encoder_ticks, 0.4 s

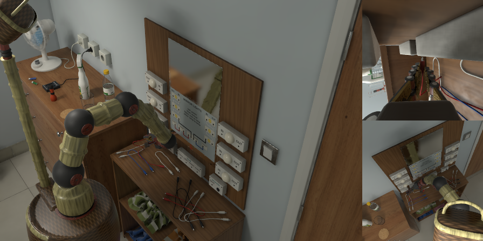R joints -6 24 61 67 83 57 -58, 610 294 82, 9 84 -53, -1 -53 -85, 11. Torso joints 236. Base. Camera -300 -1181 1513, 49 63 -60, 79 -62 0
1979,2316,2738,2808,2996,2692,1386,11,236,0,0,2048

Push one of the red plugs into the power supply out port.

1980,2328,2734,2794,2991,2693,1378,0,236,0,0,2048
